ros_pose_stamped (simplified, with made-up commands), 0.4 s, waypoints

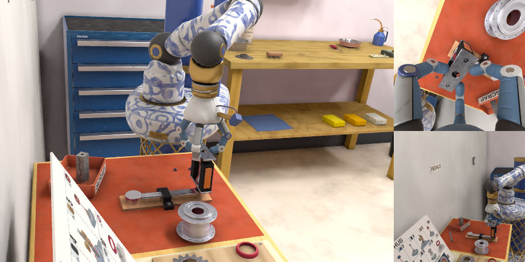R 515 223 116, 0 3 -100, 52 -85 -2, 38, tips 0 -28 133, 22 15 132, -22 14 132. Base. Camera 1398 366 555, -91 -16 -39, -21 97 9
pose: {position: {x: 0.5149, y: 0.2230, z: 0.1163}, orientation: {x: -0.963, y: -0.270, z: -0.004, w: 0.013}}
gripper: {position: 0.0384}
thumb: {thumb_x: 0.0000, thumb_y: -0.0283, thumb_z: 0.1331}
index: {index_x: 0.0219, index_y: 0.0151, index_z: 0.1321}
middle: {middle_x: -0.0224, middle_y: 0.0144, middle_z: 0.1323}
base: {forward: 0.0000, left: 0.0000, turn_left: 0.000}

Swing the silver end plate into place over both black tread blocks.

pose: {position: {x: 0.5149, y: 0.2233, z: 0.1065}, orientation: {x: -0.963, y: -0.269, z: -0.005, w: 0.013}}
gripper: {position: 0.0235}
thumb: {thumb_x: 0.0000, thumb_y: -0.0263, thumb_z: 0.1326}
index: {index_x: 0.0214, index_y: 0.0136, index_z: 0.1316}
middle: {middle_x: -0.0217, middle_y: 0.0128, middle_z: 0.1319}
base: {forward: -0.0001, left: 0.0000, turn_left: 0.000}
